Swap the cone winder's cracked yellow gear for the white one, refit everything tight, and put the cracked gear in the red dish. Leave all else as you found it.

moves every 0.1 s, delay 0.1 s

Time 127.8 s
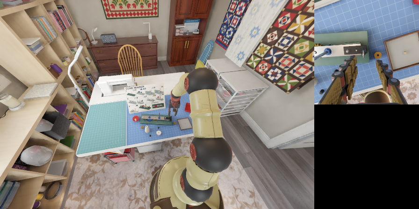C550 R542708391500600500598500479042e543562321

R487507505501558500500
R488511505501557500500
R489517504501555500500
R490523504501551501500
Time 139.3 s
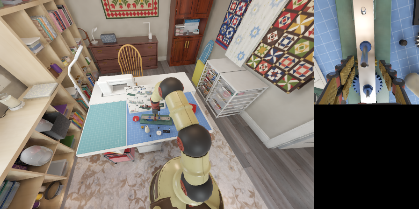C550 R502731398500600500491500400054e521581334

hold
hold
hold
hold
hold
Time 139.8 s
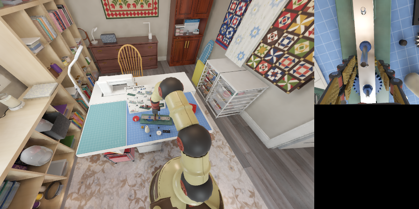C550 R502731398500600500491500400045e521581334

hold
hold
hold
hold
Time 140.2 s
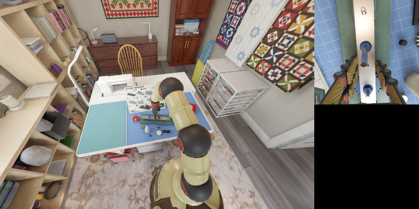C551 R502731398500600500491500400038e521581334

hold
R501498500
R501493500
R501489500
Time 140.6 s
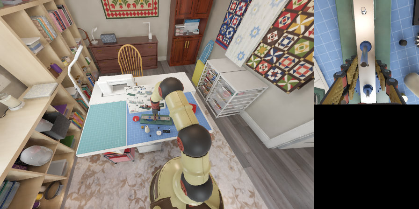C551 R502731398500600500491500400037e521581334

R501486499
R501484499
R501482500
R501476499
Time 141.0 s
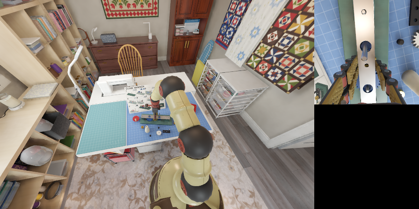C551 R502726398500600500491500400037e522578332

R501467499
R501458500
R501455500
R506460503500499500500
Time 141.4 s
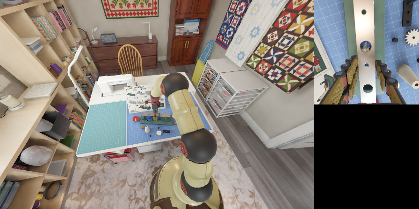C551 R502713398500600501491501400037e523570326

R512471508499497500500
R522487517499494500500
R532501526500491500500
R539514530500489500500
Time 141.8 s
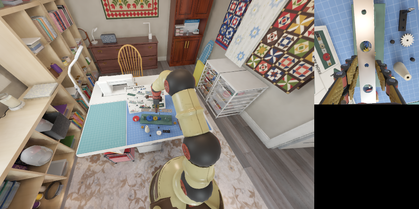C550 R506700402500600500496500400037e527565324

R540520531500489500500
R539524529501489499500
R538526528501489499500
R537528528501489500500
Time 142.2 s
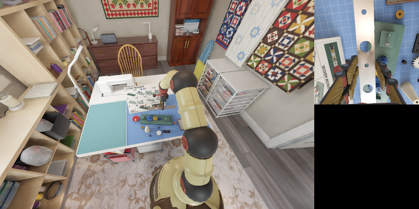C551 R521708413500600499511499401037e533573333

R536531528501490500500
R535534527501490500500
R533536525501491499500
R528536521502492499500
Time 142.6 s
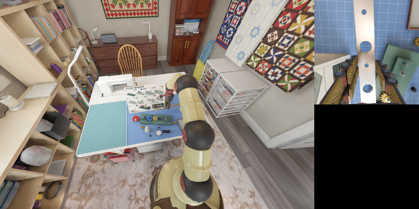C551 R536720425499600499526499404037e540586344

R522537517502494499500
R513530510501496500500
R505521504501498500500
R500512500
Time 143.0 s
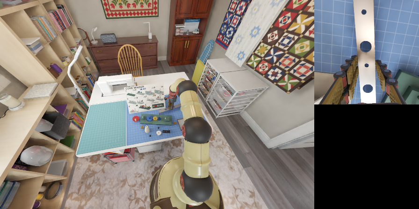C551 R546735432500600499535499406037e545599351

R499510499
R499509498
R499507499
R499505499
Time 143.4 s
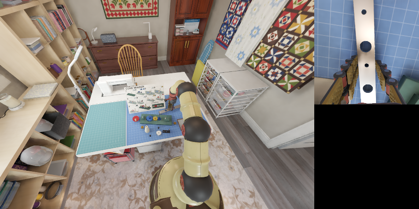C551 R546740432500600500535500406037e545602352

R500503499
hold
R500501499
hold
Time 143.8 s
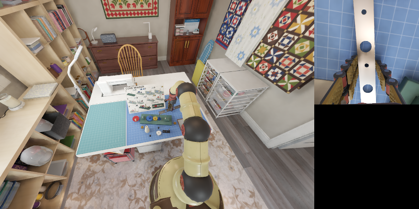C551 R546741432500600500535500406037e545603353

hold
R500501499500500500515
R500501499500500500512
hold
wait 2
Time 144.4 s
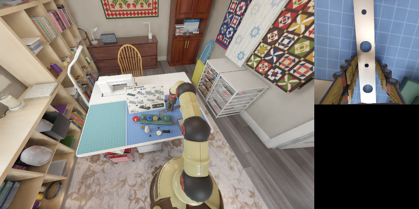C551 R546741433500600500535500406042e545604353

hold
R499500498
hold
hold
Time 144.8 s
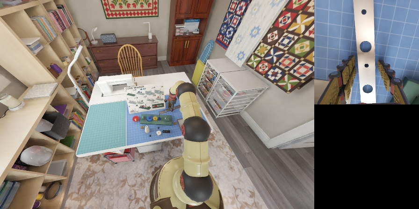C551 R546741432500600500535500406050e545603353

hold
R500499499
R500495499
R500489499
R500481499
R498474498
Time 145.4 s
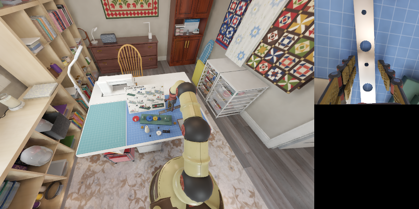C551 R546739432500600500535500406050e545602352

R493467494500502500500
R486464488500504500500
R478462482500506500500
R473462477500508500500
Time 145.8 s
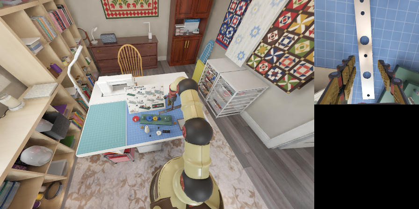C551 R543727430500600501533501406050e544592347

R469463474499509500500
R467465473499509500500
R466468472499510500500
R465472470499510500500
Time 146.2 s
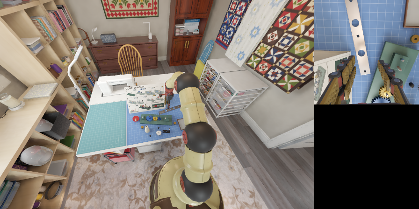C551 R532711421500600501522501402050e538578338

R462479468499511500500
R461486467499511500500
R461500467499511500500
R463513470499511501500
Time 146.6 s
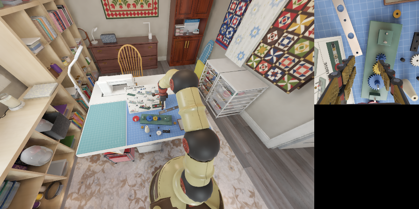C550 R516702409501600501506501400050e531567328

R470531475499509501500
R479543482499506501500
R488548488500504501500
R495545494
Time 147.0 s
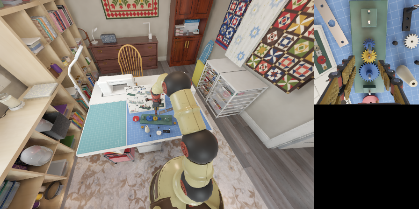C550 R503712400501600500494500400050e524570328

R499534497
R501523498
R501511499
R501504499500500500500
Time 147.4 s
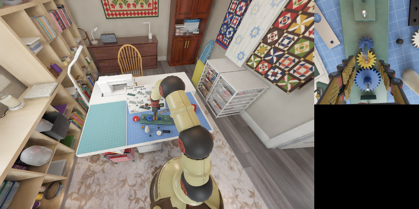C551 R502726398500600500492500400050e521578332

hold
hold
R501504499500500500482
R501508499
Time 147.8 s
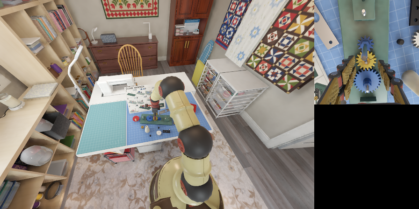C550 R502727398500600500492500400050e521579333

R501511499
R501510500
R501510500
R501510499
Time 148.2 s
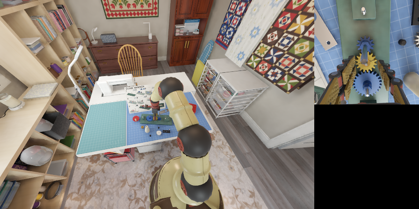C551 R502731398501600500492500400047e521581334

hold
R501502499
hold
hold
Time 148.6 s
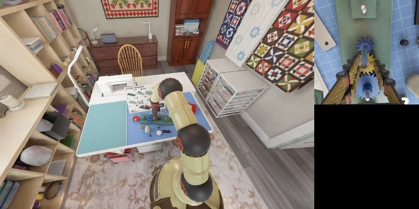C550 R501733398500600500492500400032e520583335

R501501499500500500490
R501501499500500500490
R501501499500500500490
hold
R502501499500500501483
hold
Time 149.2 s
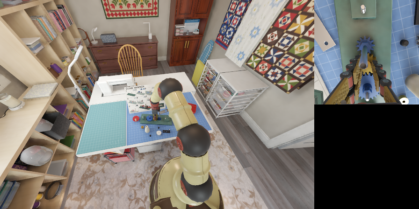C550 R501733398501600500492500400022e520583335

hold
R500500500
hold
hold
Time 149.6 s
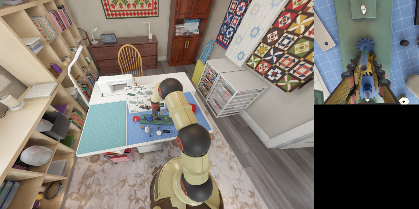C550 R501733398500600500492500400018e521583335

hold
hold
hold
hold
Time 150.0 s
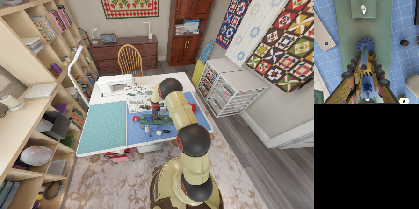C550 R501733398500600500492500400017e520583335

R501499499
R501495499
R501490499
R501485499
R501484494
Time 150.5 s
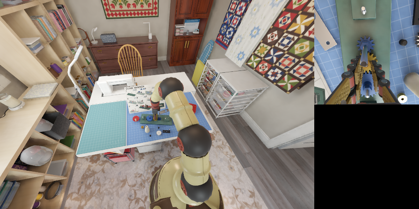C551 R502731398500600500492500400017e521581334

R499485484
R497492469
R496502455
R496513447
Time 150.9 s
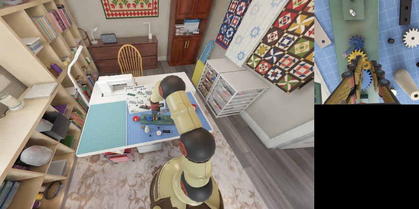C551 R500726389500600500492500400017e521575329

R495520447
R496525455499499500500
R498526468
R499523482
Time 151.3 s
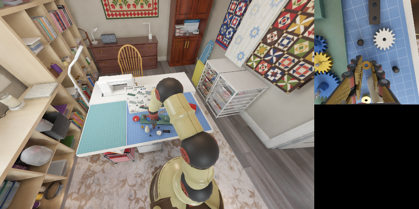C550 R498734370500600500493500400017e517574324

R500517493500500501500
R501511498
R502507500
R501505500
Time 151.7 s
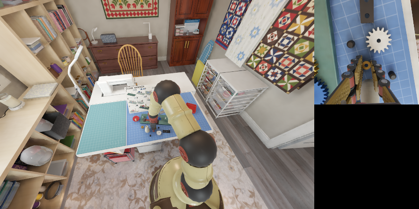C550 R498740367500600500493500400017e515578325

hold
R501502499
hold
hold
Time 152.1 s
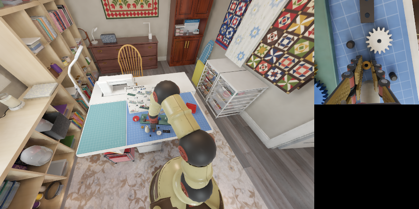C550 R498741367500600500493500400017e515579326

hold
R501501500500500500540
R500501500500500500540
R500500500500500500540
R501500499500500500540
R501501499500500500539
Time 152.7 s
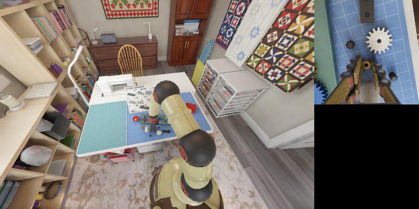C550 R498741367500600500493500400023e515579326

hold
hold
hold
hold
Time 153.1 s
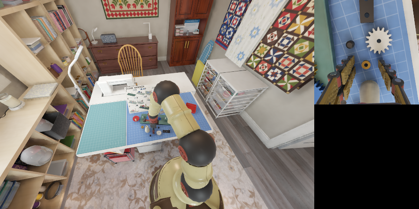C550 R498741367500600500493500400057e515579326

hold
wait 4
R501500500
R501497500
R501494500
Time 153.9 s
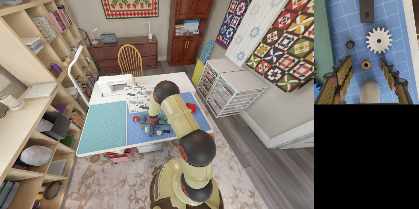C550 R498741367500600500493500400062e515579326

R501489499
R502483501
R503475512500501500500
R504470525500502500500
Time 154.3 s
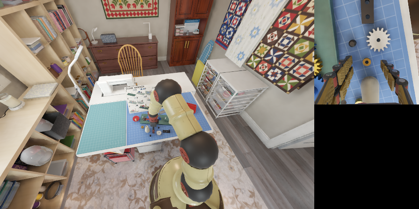C550 R498736368500600500493500400062e516575324

R505473541500503500500
R507481551500503500500
R508493554500504500500
R506501550500503500500
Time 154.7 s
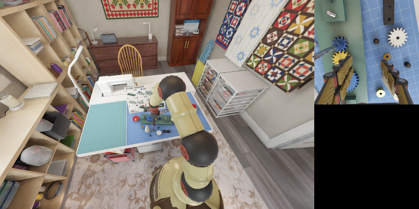C550 R500726385500600500489500401062e520573326

R505509534500502500500
R503512519501501500500
R502510506501501500500
hold
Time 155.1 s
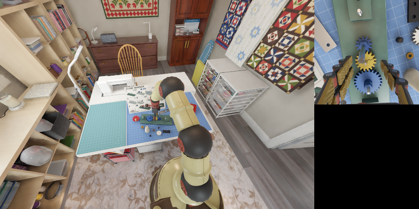C551 R502729397500600499486499401062e521580333

hold
hold
R501507500501500500504
R501514500
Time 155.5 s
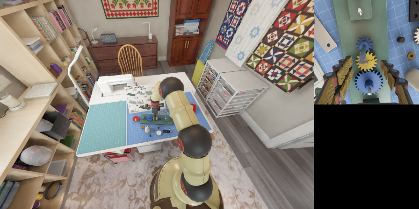C550 R502730398500600500485500401062e521580334

R501517499
R501514499
R501507499
hold
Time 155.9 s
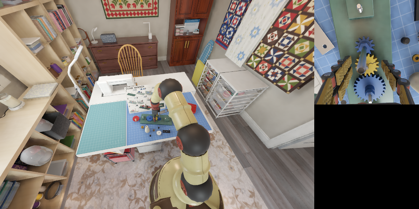C551 R502735398500600500485500401066e520584336

hold
hold
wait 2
R501501499500500500476
hold
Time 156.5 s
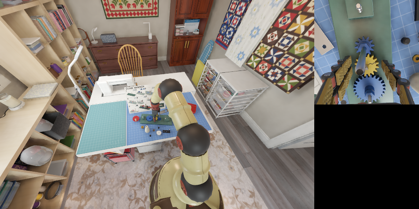C551 R502736398500600500485500401066e520584336

hold
hold
hold
hold
hold
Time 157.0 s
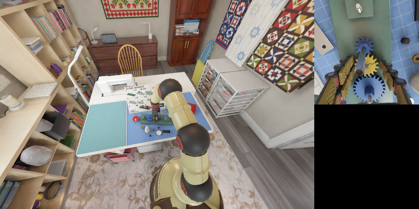C550 R502736398500600500485500401054e520584336

hold
hold
hold
hold
